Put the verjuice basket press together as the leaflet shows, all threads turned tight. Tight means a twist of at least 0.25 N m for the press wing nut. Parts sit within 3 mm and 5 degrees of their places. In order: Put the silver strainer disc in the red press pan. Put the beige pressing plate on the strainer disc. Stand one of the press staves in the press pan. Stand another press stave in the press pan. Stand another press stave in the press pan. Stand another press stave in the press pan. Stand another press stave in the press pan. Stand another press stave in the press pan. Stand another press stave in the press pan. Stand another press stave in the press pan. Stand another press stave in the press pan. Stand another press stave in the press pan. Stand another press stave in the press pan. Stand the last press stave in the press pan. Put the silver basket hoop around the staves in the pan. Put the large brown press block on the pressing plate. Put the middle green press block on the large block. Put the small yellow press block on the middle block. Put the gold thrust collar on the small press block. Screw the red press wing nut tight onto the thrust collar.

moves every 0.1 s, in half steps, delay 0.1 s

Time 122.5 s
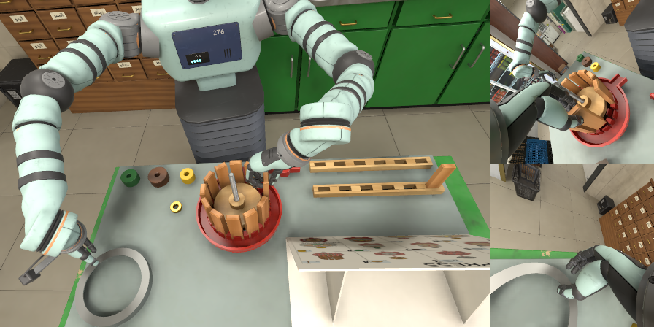C553 R397656305520596479434529569031t513517605i520561605m506561605e391585368 L500626332500600500600500498008t512472605i520451605m505451606e553604391

hold
L500500500503502500500
L498504499506504499500t501492498
L497510500
L499514502501500498500
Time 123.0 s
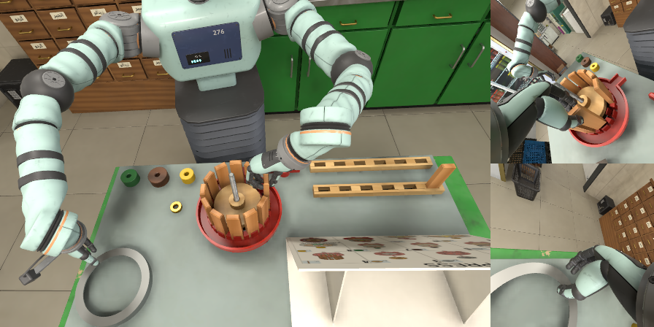C553 R398656305520596479434529569031t513517605i520561605m506561605e391585368 L500626331500600502600500496008t512472605i520451605m505451606e552603390

L500518503
L502520504
L502522504
L500518503
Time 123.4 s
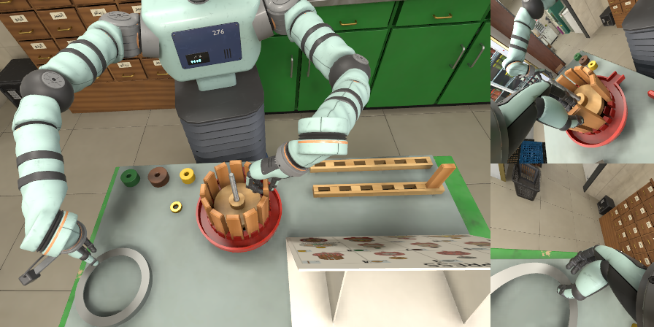C553 R397656305520596479434529569031t513517605i520561605m506561605e391585368 L500631331501600503600499496008t512472605i520451605m505451606e552606390

L500510503
hold
hold
L500496503t501494498i500503499m500503499
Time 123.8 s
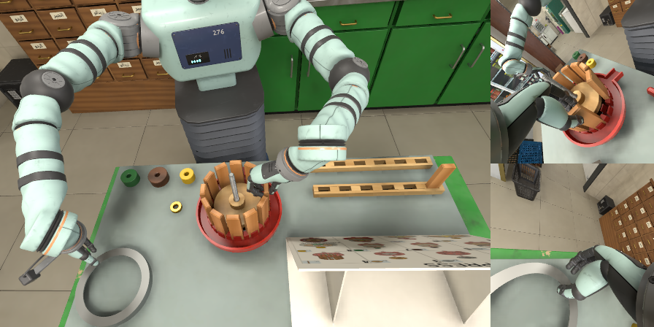C553 R397656305520596479434529569031t513517605i520561605m506561605e391585368 L500634331501600503600499496008t512472605i520451605m505451606e552608390

Lt500498500i500501500m500501500
L500496503t500501500i500499500m500499500
L500492503t500501500i500498500m500499500
L500478503t500502500i500498500m500498500
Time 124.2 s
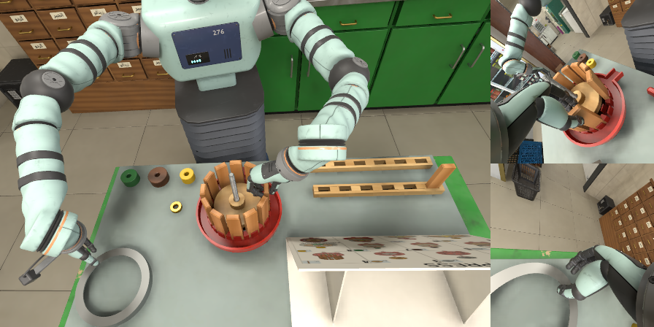C553 R397656305520596479434529569031t513517605i520561605m506561605e391585368 L500634331501600503600499496010t512473605i520450606m505450606e552607390

L505462504t500502500i500497500m500497500
L527446508500494500500t500505500i500495500m500494500
L555438511500484500500t501506500i500493500m500493500
L587458515499468502500t501505499m500495499
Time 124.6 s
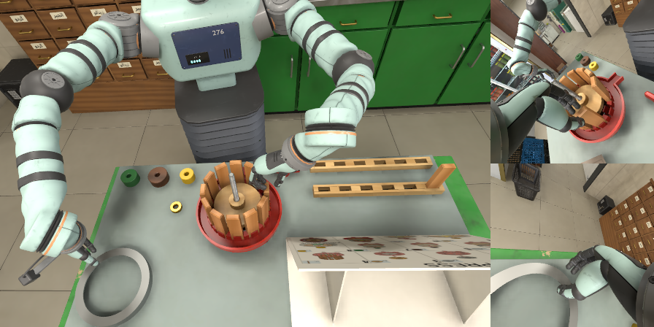C553 R397656305520596479434529569031t513517605i520561605m506561605e391585368 L504625332501600503600499500018t512476605i520446606m505446606e553603391

L613486518499452502500
L625502520500446500500i500499500
L625506520500446500500
L620508519500444500500
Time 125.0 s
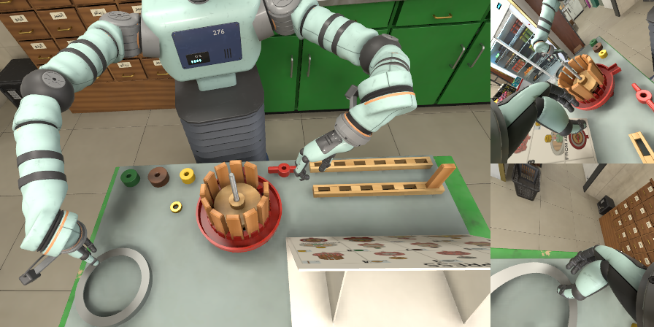C553 R398656305520596479434529569031t513517605i520561605m506561605e391585368 L532623336499600502592500540025t513480604i520442606m505442605e576603407

L618508519500444500500
L618506519498446499500
L620508519500446497500e542486566
L620508519500444497500
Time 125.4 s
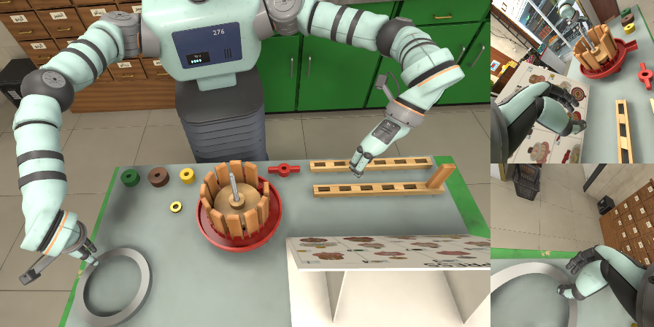C553 R398656305520596479434529569031t513517605i520561605m506561605e391585368 L555625339499600501571500571026t513480604i520442606m505442605e586602420

L618506519498444499500
L618506519498444499500
L619508517500444497500
L619512517500446497500
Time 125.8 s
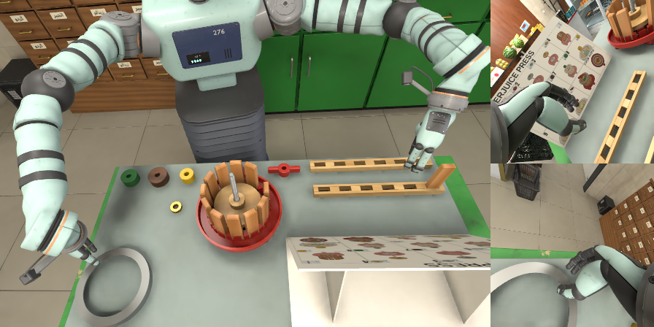C553 R398656305520596479434529569031t513517605i520561605m506561605e391585368 L582627343499600500535500594026t513480604i520442606m505442605e592599434

L612520517500452497500
L586544514501466498500
L553566511500482500500t500498500i500504499m500502500
L523560506498492499500t500496500i500506499m500504500
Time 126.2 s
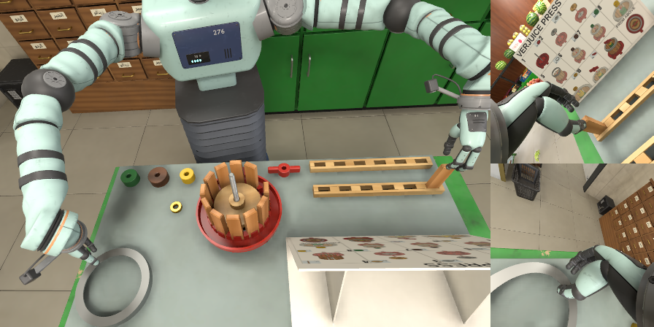C553 R398656305520596479434529569031t513517605i520561605m506561605e391586368 L604635346499600500504500600026t513480604i520442606m505442605e594598440

L506540502t500496500i500506500m500504500
L496518502t500496500m500504500
Lt500496500i500504500m500504500
Li500505500m500504500
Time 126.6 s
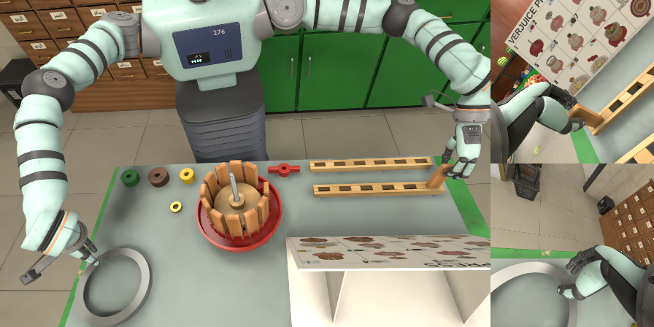C553 R398656305520596479434529569031t513517605i520561605m506561605e391586368 L606643346500600500502500600016t513476604i520448605m505447605e595602441

Lt500497500i500505500m500505500
Lt500496500i500505500m500505500
L499494502t500501500i500501500m500505500
L499480502t500499500i499502500m500500499
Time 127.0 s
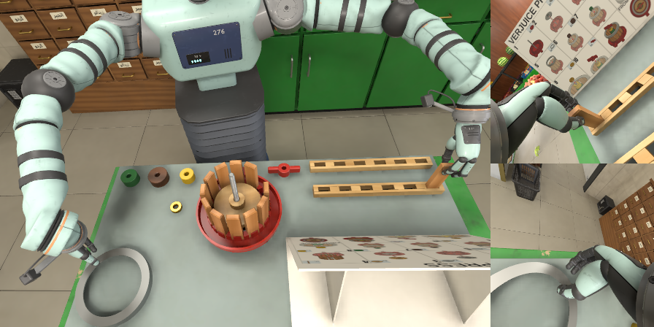C553 R398656305520596479434529569031t513517605i520561605m506561605e391586368 L606643346500600500502500600010t513474605i521452606m505451605e595602441

L495462503t500494498i499503499m500501499
L478440505500504500500t500492498
L454426510500508500500t501492498i499504498m500502499
L420438514500518500500m500503499
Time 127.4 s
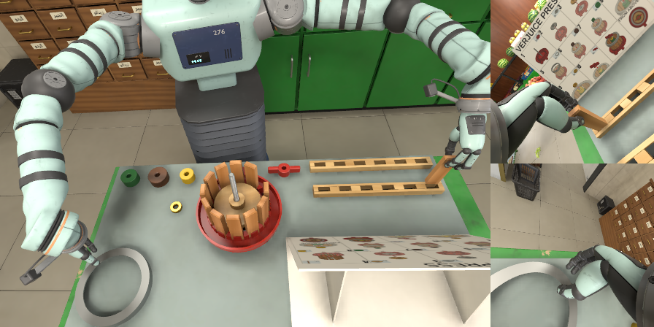C553 R398656305520596479434529569031t513517605i520561605m506561605e391586368 L603634346500600500504500600009t512473604i520453606m505451605e595599442

L392460517500528500500
L381474515500534500500
L376482515502536501500e497498488
L376484512502538501500e495500478
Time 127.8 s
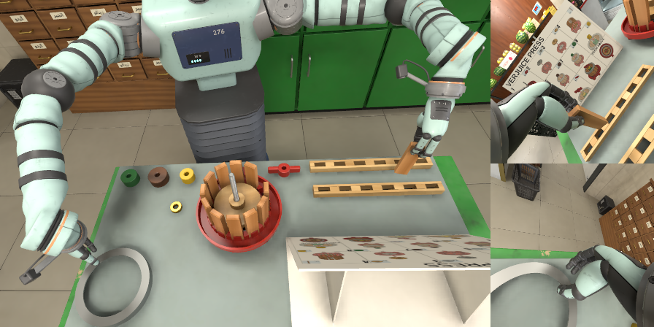C553 R398656305520596479434529569031t513517605i520561605m506561605e391586368 L580626349501600500525500597008t513473604i520453605m505452605e595594444

L376484509500538503500
L374484505500538503500
L375484500499536502500
L376482496500536500500
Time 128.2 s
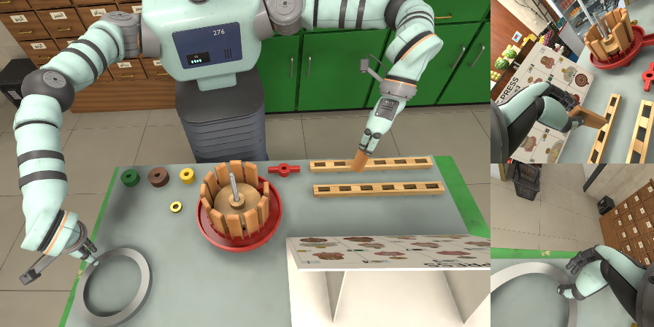C553 R398656305520596479434529569031t513517605i520561605m506561605e391586368 L553623350500600500551500586008t513473604i520453605m505452605e593595437

L377484492502536501500
L379484486500536503500
L379484479499536502500
L381484477499536502500
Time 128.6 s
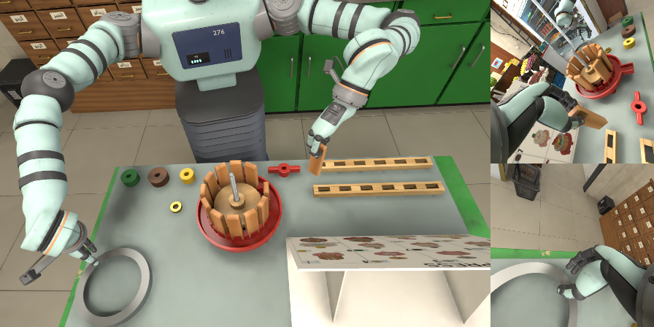C553 R398656305520596479434529569031t513517605i520561605m506561605e391585368 L523620346500600500575499567008t513473604i520453605m505452605e583599416

L383488477499534502500
L395506478500528500500
L413522485500518500500
L449528493499510502500
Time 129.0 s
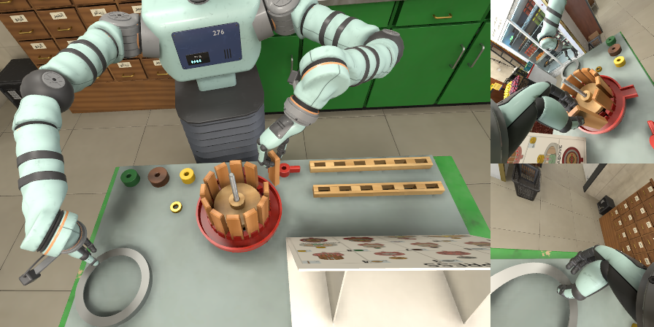C553 R397656305520596479434529569031t513517605i520561605m506561605e391585368 L502621342501600501586499550008t513473604i520453605m505452605e572600403

L484526498
L500516503
hold
hold
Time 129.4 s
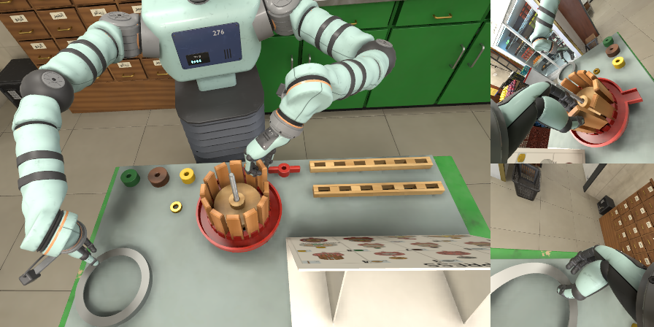C553 R398656305520596479434529569031t513517605i520561605m506561605e391585368 L498626341500600500588500548008t513473604i520453605m505452605e568604400

hold
hold
Li500503499
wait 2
L500498500498498499500
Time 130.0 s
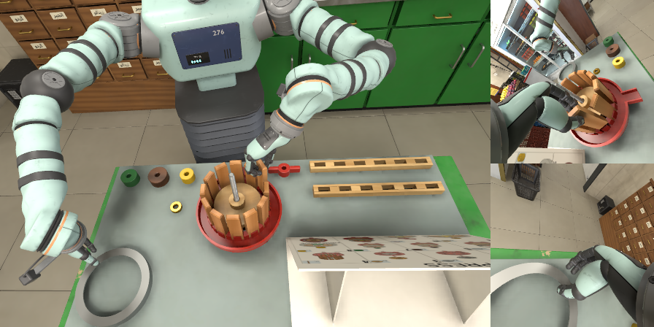C553 R398656305520596479434529569031t513517605i520561605m506561605e391585368 L498626341500600500588500548009t513473604i520453605m506452605e568604400

L498500499498496499500
L497500500498494499500
L499502502496496499500
L500508500
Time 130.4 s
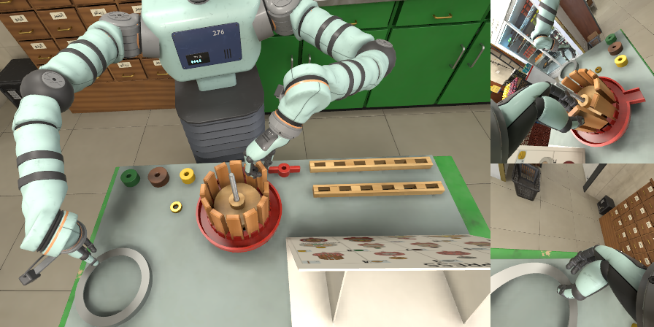C553 R397656305520596479434529569031t513517605i520561605m506561605e391585368 L498626340501600499586500551009t513473604i520453605m506452605e568604400

L500514503500498500500
L500518503
L500520503500500500500
L500520503
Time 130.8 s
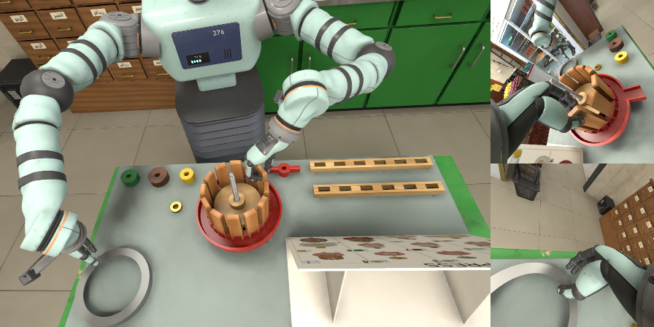C553 R397656305520596479434529569031t513517605i520561605m506561605e391585368 L498630340501600499586500552009t513473604i520453605m506452605e568606400

L500518503
L500510503
hold
hold
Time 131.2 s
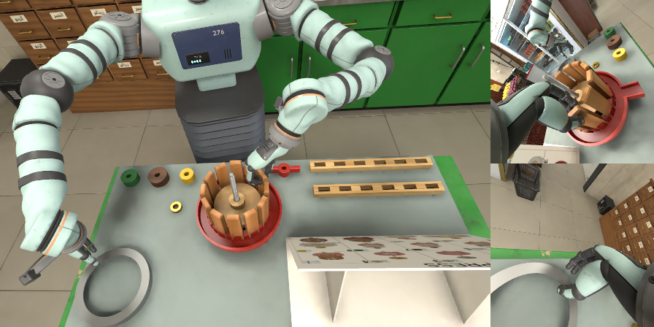C553 R398656305520596479434529569031t513517605i520561605m506561605e391585368 L498634340501600499586500551009t513473604i520453605m506452605e568608401

R500510503 Lt500497499i500501500m500502499
R500524503 Lt500499500i500501500m500501500
R500528503 L499496502t500501500i500499500m500499500
R502526504 Lt500502500i500498500m500498500
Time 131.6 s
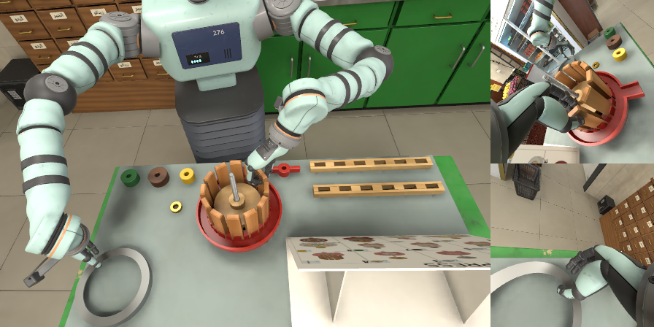C553 R398660305520596479434529569031t513517605i520561605m506561605e392589367 L498634340501600498586500551010t513474605i521452606m506451605e568608401

R501520506 L500496503t500502500i500497500m500497500
R499510504 Lt500503500i500497500m500497500
R499504504 Lt500506500i500491500m500492500
Lt500504500
